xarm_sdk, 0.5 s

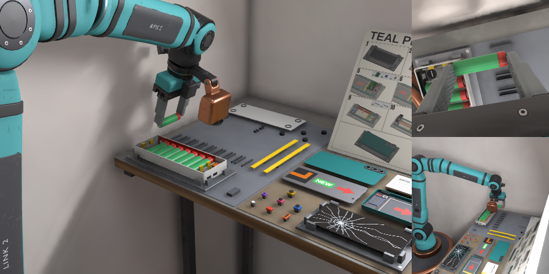R 710 -165 882, 20 28 -94, 82 -58 0, 64. Camera -405 -367 1337, 90 10 -41, 10 -100 -2
arm.set_servo_cartesian([710.1, -164.9, 882.2, 179.9, -20.2, 54.7])
arm.set_gripper_position(494)

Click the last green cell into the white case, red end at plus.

arm.set_servo_cartesian([649.3, -130.6, 867.5, 180.0, -20.2, 54.7])
arm.set_gripper_position(423)
